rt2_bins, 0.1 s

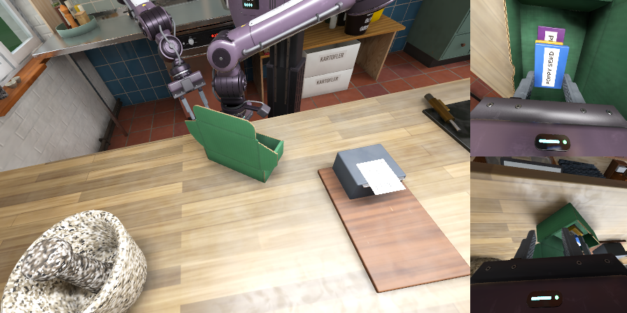R 462 -77 115, 23 45 -87, -80 60 10, 46. L 488 89 67, 0 1 -100, 100 -2 0, 49. Base. Camera 874 376 566, -50 -41 -76, -51 85 -13

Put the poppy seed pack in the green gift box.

0 128 128 128 128 128 128 149 128 128 122 128 128 128 160 128 128 128
